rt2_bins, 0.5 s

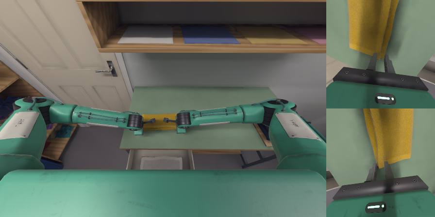R 491 -103 859, 32 1 -95, 95 4 32, 22. L 480 147 857, 32 2 -95, -94 -4 -33, 22. Base. Head 0 52. Camera 131 0 1527, 61 0 -79, 0 -100 0

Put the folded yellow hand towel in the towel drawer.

0 108 128 130 127 164 128 197 108 127 129 126 165 128 197 128 128 128 128 128
